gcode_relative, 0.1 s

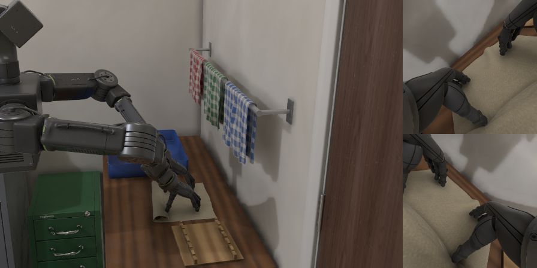R 549 -26 13, -1 12 -99, 100 5 0, 81, tips 13 -10 103, 18 86 105, 3 90 105, -11 86 102, -23 84 88. L 569 110 13, -3 -12 -99, -98 19 0, 81, tips 13 6 104, 18 -86 105, 4 -90 105, -10 -86 102, -24 -84 88. Base. Camera 205 -1436 781, 26 91 -33, 96 -27 2

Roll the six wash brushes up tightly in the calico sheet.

T1 G91 G1 X-0.9 Y1.0 Z-0.2
T2 G91 G1 X-1.3 Y0.0 Z-0.1
